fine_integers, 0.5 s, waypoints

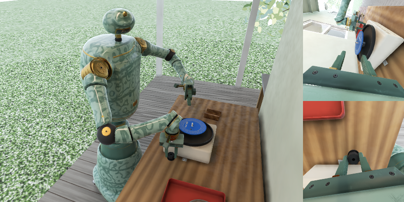R 473 -265 72, 1 1 -100, -97 -23 -1, 32. L 468 117 182, 30 -95 -12, -3 11 -99, 48. Base. Camera 682 -1038 837, -33 80 -50, 93 37 0
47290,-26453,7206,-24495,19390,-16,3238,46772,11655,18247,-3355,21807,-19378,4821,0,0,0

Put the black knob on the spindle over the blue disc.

48794,-21225,17284,-27510,14903,8,0,46775,11674,18233,-3358,21792,-19385,4821,2,8,1
